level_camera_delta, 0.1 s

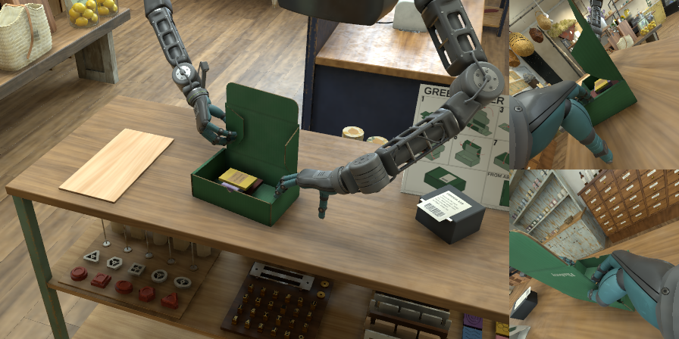R -51 796 1336, 88 41 -24, -36 23 -90, 4, tips 15 39 123, 21 57 124, 4 59 126, -13 59 121. L 127 869 1118, -29 95 14, 84 32 -44, 96, tips 15 12 123, 21 -104 124, 4 -108 125, -13 -107 122. Base. Camera 1776, 1 57 82, 100 -1 0

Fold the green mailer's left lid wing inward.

R497500501501500500499t500499500i501502500m500502500r500502500 L503517505498500493492t500501500i500512503m499509503r500500500 B500500500
